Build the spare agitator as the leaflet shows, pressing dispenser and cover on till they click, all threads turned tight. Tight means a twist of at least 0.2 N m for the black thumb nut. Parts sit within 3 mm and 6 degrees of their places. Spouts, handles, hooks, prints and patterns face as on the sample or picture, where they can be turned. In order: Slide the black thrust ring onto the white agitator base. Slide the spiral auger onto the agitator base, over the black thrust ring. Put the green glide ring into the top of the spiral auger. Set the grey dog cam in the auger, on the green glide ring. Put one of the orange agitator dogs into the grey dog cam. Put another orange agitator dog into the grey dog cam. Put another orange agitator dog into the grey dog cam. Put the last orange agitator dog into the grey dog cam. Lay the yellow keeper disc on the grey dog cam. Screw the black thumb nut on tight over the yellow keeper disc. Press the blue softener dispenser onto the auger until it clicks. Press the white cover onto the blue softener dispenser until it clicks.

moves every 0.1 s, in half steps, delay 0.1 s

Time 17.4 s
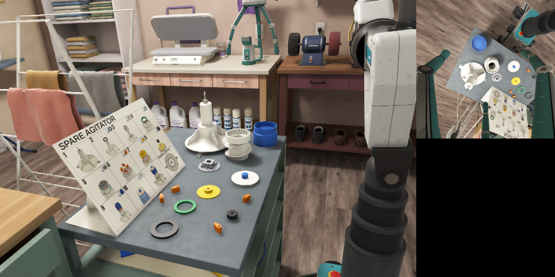C524 R539549547500600500468500405175t500404700i583548700m417548700e627473560

R502498496
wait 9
B496503500
B487509500
B478514500
B478515500
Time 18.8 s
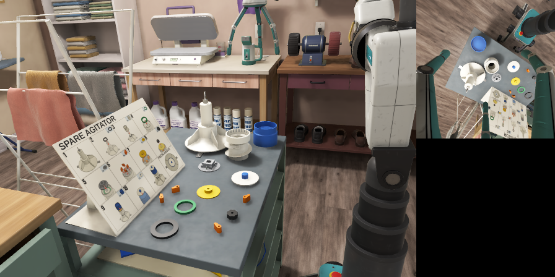C524 R540550546500600499468499405175t500404700i583548700m417548700e628473558

hold
hold
hold
R503502512
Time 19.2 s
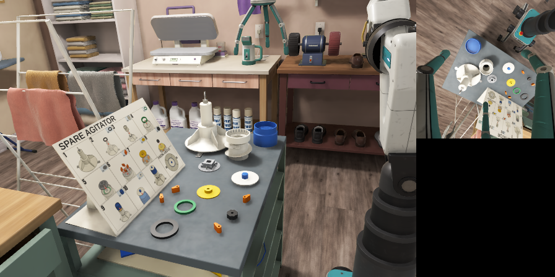C524 R544548537500600500468500405175t500404700i583548700m417548700e632473552

hold
hold
hold
hold
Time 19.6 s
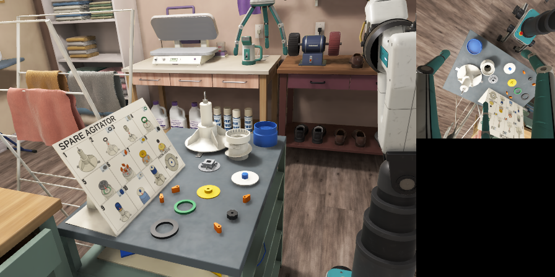C524 R544549540500600499468499405175t500404700i583548700m417548700e632474553

hold
hold
hold
hold
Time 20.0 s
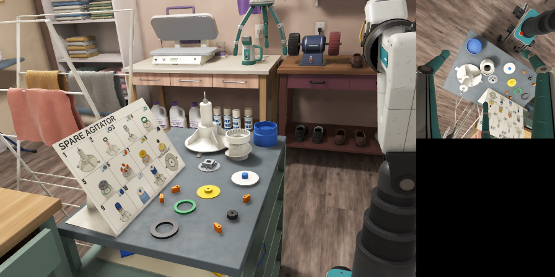C524 R544549540500600500468500405175t500404700i583548700m417548700e632473552

hold
R500498498498500502500
R500500498496500504500
R498502500493498508500e517518515
R498504502489498511500e525524518
R496506502485498515500e531530520
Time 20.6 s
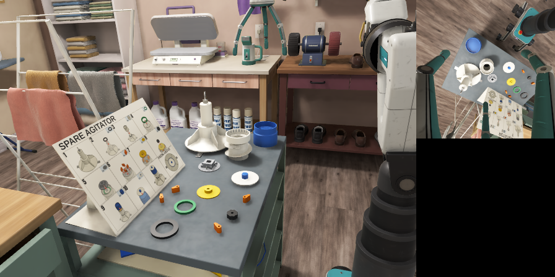C524 R543549540498600497469497405175t500404700i583548700m417548700e634475554

R492508501481496519500e536540526
R490510503476496523500e542550531
R484510503474494526500e546558535
R480510501472494532500e548568539
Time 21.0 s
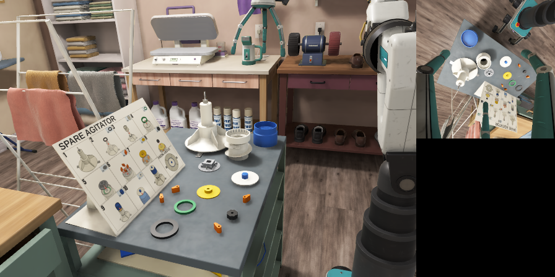C524 R541551540488598486471483406175t500404700i583548700m417548700e641482558

R474510500470494536500e549578541
R468510496467494540500e549590543
R462508494465494544500e545602545
R454506491463494548500e539612545
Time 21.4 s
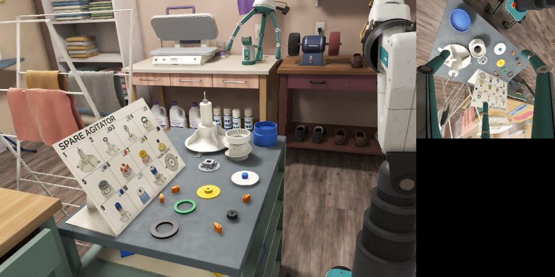C524 R536552539469590469480462410175t500404700i583548700m417548700e648494564

R449504487463494550500e531620544
R443506486463494550500e523630544
R437508484465494550500e509640543
R433512484467494548500
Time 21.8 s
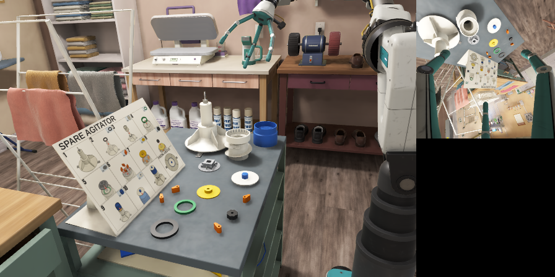C524 R526552536449570450497441420175t500404700i583548700m417548700e652513571

R429518479471492546500
R424524471473490544500
R417530458475488542500e442644526
R412532442479484539500e425644517
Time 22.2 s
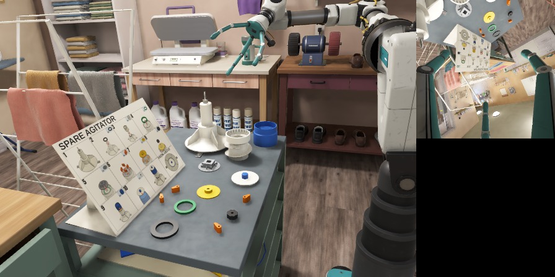C524 R514554532437546437517430431175t500404700i583548700m417548700e647537576

R405536422484480537500e403630512
R404544400490474533500e385616504
R406556382496468530500e372602496
R413562364504462526500e358582489
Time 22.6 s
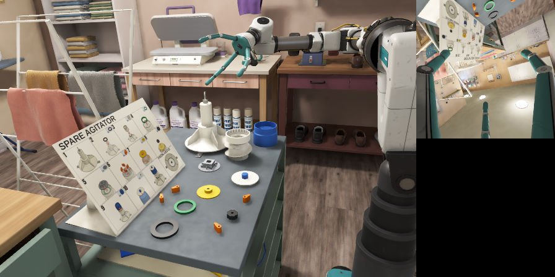C524 R499560520438527426539429441175t500404700i583548700m417548700e630557578

R418566344512456525500e345568478
R427568327519452523500e336550469
R436566313525448524500e330530461
R449564304528446524500e329508453
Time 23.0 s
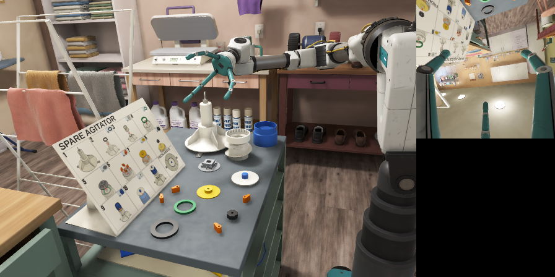C524 R486570494454524414562440450175t500404700i583548700m417548700e603567573

R461562303534444524500e329488443
R473562306538442527500e334470435
R486564315542442527500e340454427
R495568327546442529500e351440420
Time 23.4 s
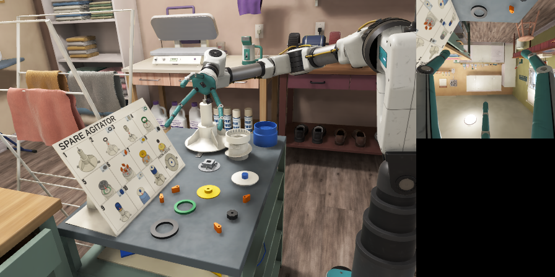C524 R481582463479535409583458464175t500404700i583548700m417548700e575564563

R502570346548442529500e361426413
R507570368552444529500e374416408
R509572392552444529500e386410404
R508570416554446530500e402406403
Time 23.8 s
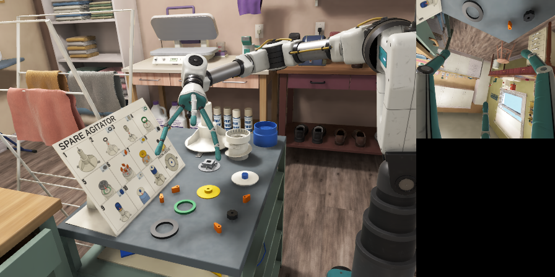C524 R483593441498554416596477483175t500404700i583548700m417548700e558555553

R504568438554448528500e414404400
R499562460554452528500e426404399
R493556480554454528500e438406400
R488548497554458526500e450410403
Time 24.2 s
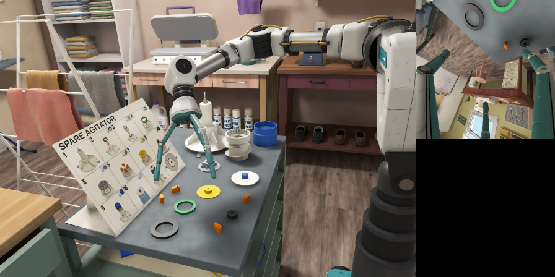C524 R484606431510576436599494508175t500404700i583548700m417548700e543540536

R481538509553460523500e460414403
R477528521549464521500e470422410
R474520526545468521500e475432416
R474512530543472519500e485438425
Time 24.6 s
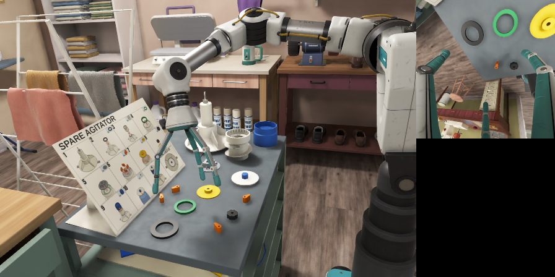C524 R481615434510594466594502533175t500404700i583548700m417548700e535522518

R474504532539476517500e488446431
R474498530535478514500
R474494528529482512500e495462448
R478494525525486510500e497470452
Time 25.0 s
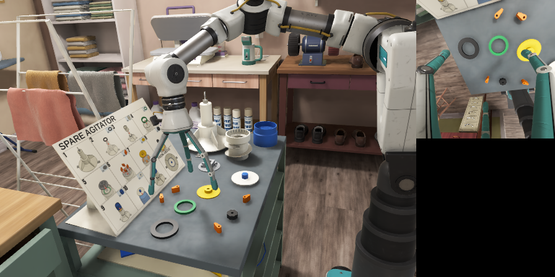C524 R476617440505599486589502545175t500404700i583548700m417548700e533516510

R483494519520490507500
R487492513514492507500
hold
R498496502504498502500
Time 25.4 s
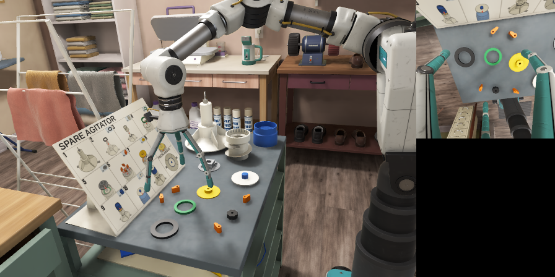C524 R472616445501600498586500552175t500404700i583548700m417548700e533510503

hold
R502498498502500500500
hold
hold
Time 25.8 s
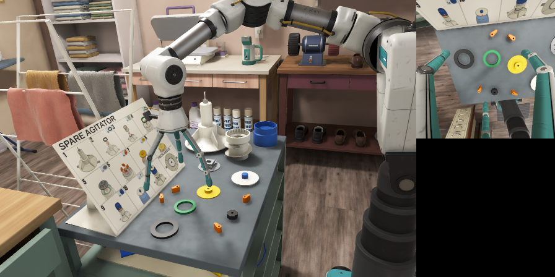C524 R472616445500600500585500552175t500404700i583548700m417548700e533510503

hold
hold
R502498496
R502496494
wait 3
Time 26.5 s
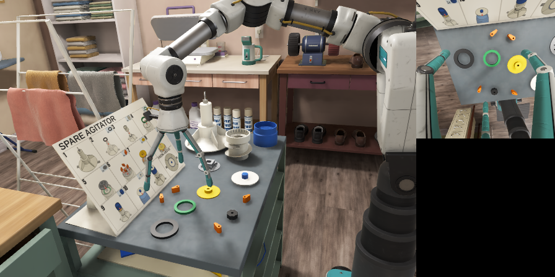C524 R472616445500600500585500552175t500404700i583548700m417548700e533510502

R497504492t500502500i499499500m501499500
R489512481t500507500i494497500m506497500
R478526464t500512500i490494500m510494500e480548469
R465540448t500511500i490495500m510494500e473572452
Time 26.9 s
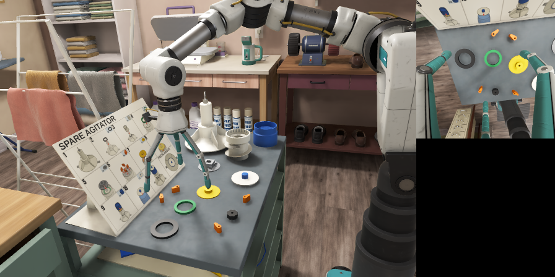C524 R471617444500600500585500552169t500409700i579545700m421545700e533511501

R454558431t500511500i491495500m509495500e468600434
R447572424t500511500i490495500m510495500e471614418
R454578433t500511500i491494500m509495500e477616422
R467576450t500511500i491494500m509494500e486602437
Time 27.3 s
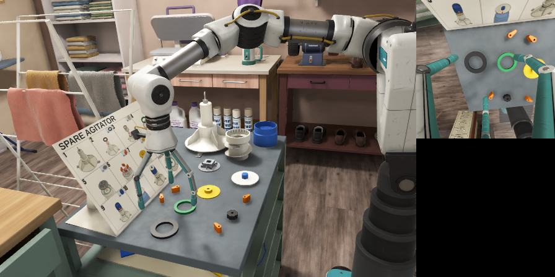C524 R464626433501600500585500552138t500425700i565538700m435538700e528524492

R482560471t500511500i491494500m509494500
R493544488t500511500i490495500m510494500
R498524496t500511500i490495500m510495500
Rt500511500i490495500m510495500
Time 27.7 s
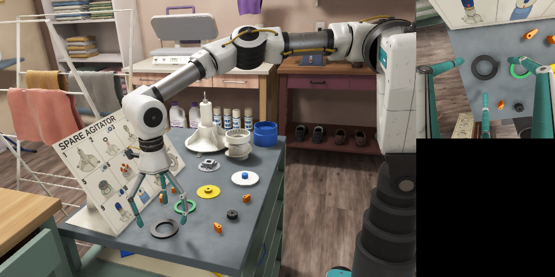C524 R460637429500600500585500552106t500442700i552530700m448530700e527538484

Rt500501500i499499500m501499500
Rt500512499i484491499m516491499
Rt500502500i498499500m502499500
Rt500502500i498499500m502499500
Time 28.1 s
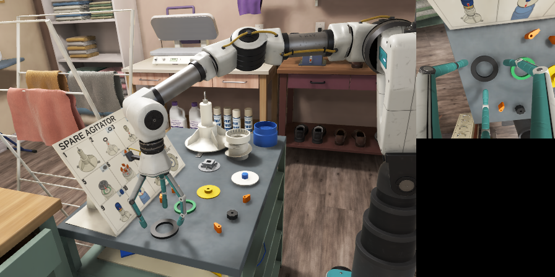C524 R460637428500600500585500552080t500453699i540523699m460523699e527538484

Rt500498500
R502498498
R502502496
R502504496t500499500
R502508494
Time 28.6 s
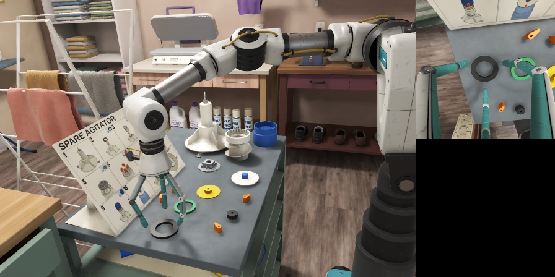C524 R460637428500600500585500552087t500451699i543525700m457525700e527538484

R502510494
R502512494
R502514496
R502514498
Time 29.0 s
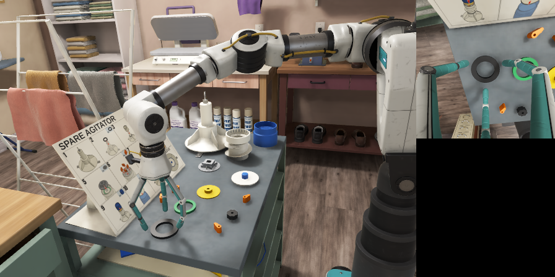C524 R460639428500600500585500552088t500450699i543525700m457525700e527540483

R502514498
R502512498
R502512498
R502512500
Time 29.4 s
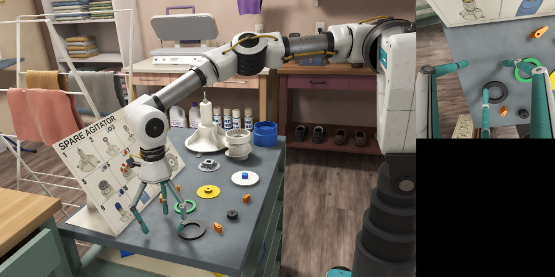C524 R461642427500600500585500552088t500450699i543525700m457525700e527541482

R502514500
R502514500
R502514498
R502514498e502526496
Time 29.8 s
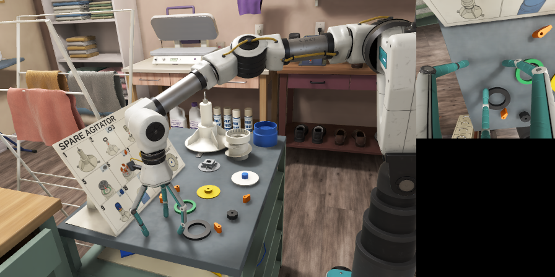C524 R461644428500600500585500552088t500450699i543525700m457525700e527543482

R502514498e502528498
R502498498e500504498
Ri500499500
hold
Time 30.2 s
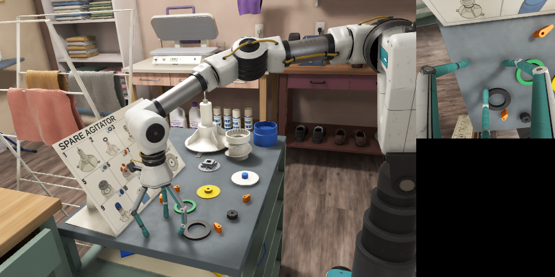C524 R461645428500600500585500552088t500450699i544525699m457525699e527544481

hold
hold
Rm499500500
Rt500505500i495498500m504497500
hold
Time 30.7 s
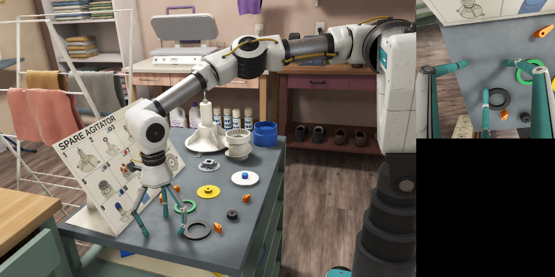C524 R461645428500600500585500552088t500450699i544525699m457525700e527544482

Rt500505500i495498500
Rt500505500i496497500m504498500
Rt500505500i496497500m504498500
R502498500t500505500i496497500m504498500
